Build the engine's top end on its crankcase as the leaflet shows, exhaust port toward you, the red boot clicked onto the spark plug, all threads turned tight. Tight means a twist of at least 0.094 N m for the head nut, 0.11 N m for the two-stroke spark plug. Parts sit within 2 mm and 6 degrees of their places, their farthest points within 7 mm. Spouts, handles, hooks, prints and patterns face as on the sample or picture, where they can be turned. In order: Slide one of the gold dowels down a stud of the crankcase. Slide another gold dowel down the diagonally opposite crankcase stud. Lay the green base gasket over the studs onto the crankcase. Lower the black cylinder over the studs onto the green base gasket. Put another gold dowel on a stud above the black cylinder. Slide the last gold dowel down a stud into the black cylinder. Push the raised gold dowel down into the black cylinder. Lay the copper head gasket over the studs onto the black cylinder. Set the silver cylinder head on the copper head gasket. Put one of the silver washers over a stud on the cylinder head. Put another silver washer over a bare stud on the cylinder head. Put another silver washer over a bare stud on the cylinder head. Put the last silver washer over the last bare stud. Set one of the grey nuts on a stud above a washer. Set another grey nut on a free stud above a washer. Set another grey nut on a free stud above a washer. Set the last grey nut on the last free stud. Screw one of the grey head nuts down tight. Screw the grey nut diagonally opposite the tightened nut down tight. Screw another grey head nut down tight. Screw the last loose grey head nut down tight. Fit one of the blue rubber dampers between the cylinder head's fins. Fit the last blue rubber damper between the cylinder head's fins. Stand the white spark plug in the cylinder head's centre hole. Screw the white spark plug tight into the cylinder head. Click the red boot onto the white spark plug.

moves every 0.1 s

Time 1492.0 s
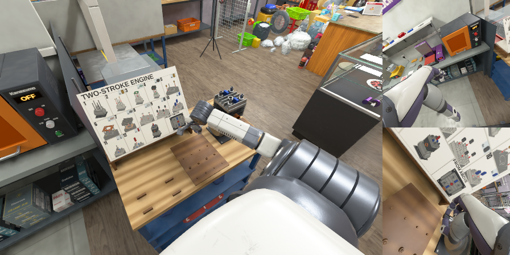C547 R504656387530595508442511580000t518535606i519556608m507545563r490543556l478542551e575611321 L355552210512598512570500429096t515512623i521394624m504394625r487393622l472396602e394563136 E456547

R494529487497497505500
R495529493496497507500
R496528496495496508500
R496527498495496508500
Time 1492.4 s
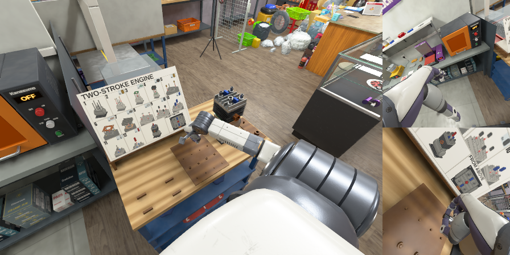C547 R502667383522597504438511577000t518535606i519556608m507545563r490543556l478542551e576613317 L355552210512598512570500429096t515512623i521394624m504394625r487393622l472396602e394563136 E456547

R497520498497497506500
R498514498498498504500
R499507499
hold
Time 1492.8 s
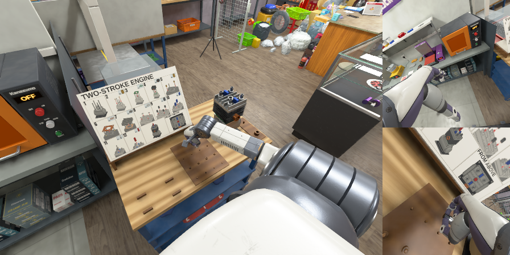C546 R501674382516599501434510575000t518535606i519556608m507545563r490543556l478542551e575614316 L355552210512598512570500429096t515512623i521394624m504394625r487393622l472396602e394563136 E456547

hold
hold
hold
R500501500498501502500
R500504500497503505500
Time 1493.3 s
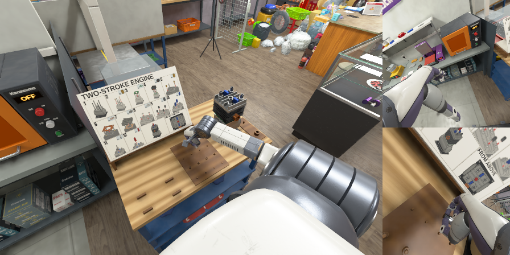C546 R500674382514599500435510575000t518535606i519556608m507545563r490543556l478542551e575614316 L355552210512598512570500429096t515512623i521394624m504394625r487393622l472396602e394563136 E456547

R500507501494505508500
R500509501493506509500
R500508501494505508500
R500506501496503506500
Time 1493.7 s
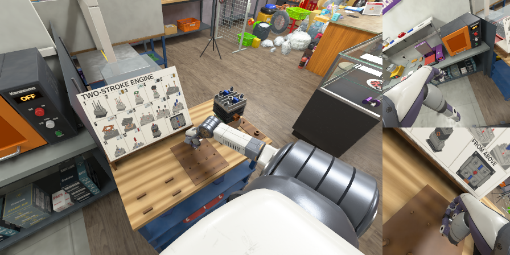C547 R500677382504600492439509579000t518535606i519556608m507545563r490543556l478542551e575615314 L355552210512598512570500429096t515512623i521394624m504394625r487393622l472396602e394563136 E456547

R500503500498502503500
Rt502511495
hold
hold
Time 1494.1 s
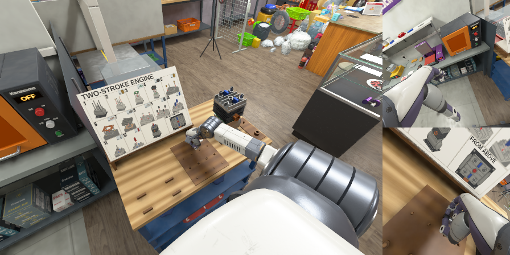C546 R500678382502599490440509579001t519535606i519556608m507545563r490543556l478542551e575615314 L355552210512598512570500429096t515512623i521394624m504394625r487393622l472396602e394563136 E456547

hold
R500502500
R500504500
R499506500
R499506500
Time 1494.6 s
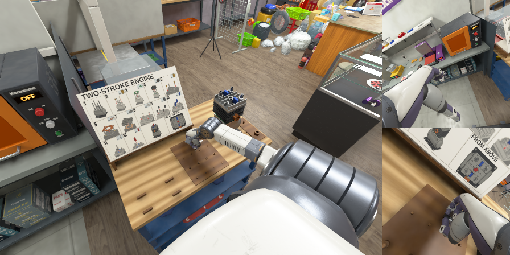C546 R500679382502599490440509579001t519535606i519556608m507545563r490543556l478542551e575616314 L355552210512598512570500429096t515512623i521394624m504394625r487393622l472396602e394563136 E456547

R500504500
R500500500
hold
hold
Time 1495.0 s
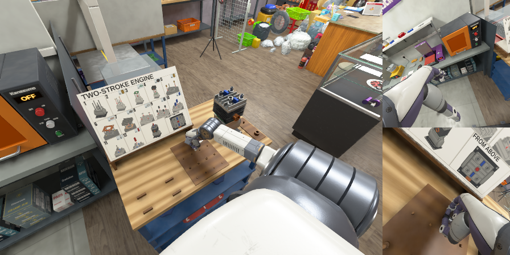C546 R500679382502600490440509579001t519535606i519556608m507545563r490543556l478542551e574616314 L355552210512598512570500429096t515512623i521394624m504394625r487393622l472396602e394564136 E456547

hold
hold
hold
R501500500t501510496i503489492
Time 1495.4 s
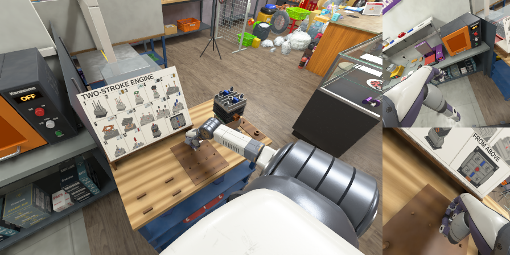C546 R500679382502600490440509579001t519535606i519556608m507545563r490543556l478542551e574616314 L355552210512598512570500429096t515512623i521394624m504394625r487393622l472396602e394563136 E456547

Rt500504498i501495497
Rt500499500i500501500
Rt500497500i500503500
Rt500495500i499504500
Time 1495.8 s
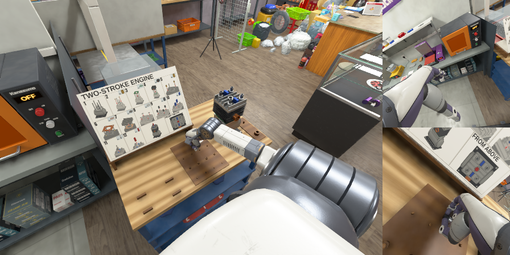C546 R500679382502600490440509579002t519534606i518557608m507545563r490543556l478542551e575616314 L355552210512598512570500429096t515512623i521394624m504394625r487393622l472396602e394563136 E456547

Rt499491501i499510500m500499504r500499504l501498502
Rt498493501i499508500m500500506l500499503
Rt499498500m500500506r500498507l501498505
Ri500501500m500500506
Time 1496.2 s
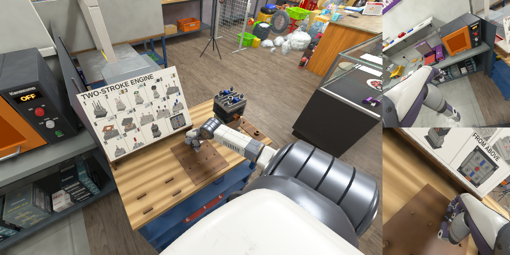C547 R500679382502600490440509579015t518525607i517567608m507544568r490542559l478541553e575616314 L355552210512598512570500429096t515512623i521394624m504394625r487393622l472396602e394563136 E456547

Rt500502500m500499505r500500503l500500502
Rr500500502l500500502
Rt499501500r500500502
hold
Rr500500502l500500502
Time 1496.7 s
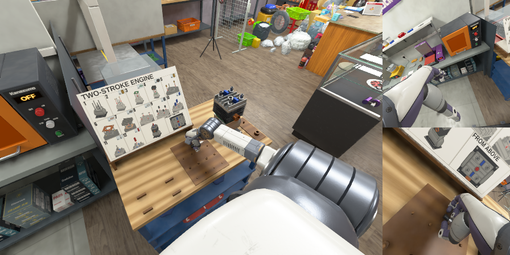C547 R500679382502600490440509579013t517527607i517567608m507543574r490541565l478540558e575616314 L355552210512598512570500429096t515512623i521394624m504394625r487393622l472396602e394563136 E456547

Rm500500501
Rl501500501
R500498500
R500495500l501499500
R500490500
R501486501
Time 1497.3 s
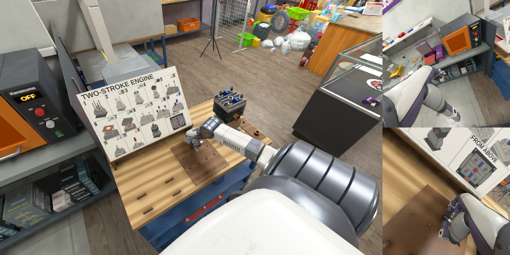C547 R500678382502599490440509579012t517528606i517567608m507543574r490541566l479539559e575615314 L355552210512598512570500429096t515512623i521394624m504394625r487393622l472396602e394563136 E456547

R505486502500501502500
R511492505500504505500
R517497508500507508500
R520500510500508509500
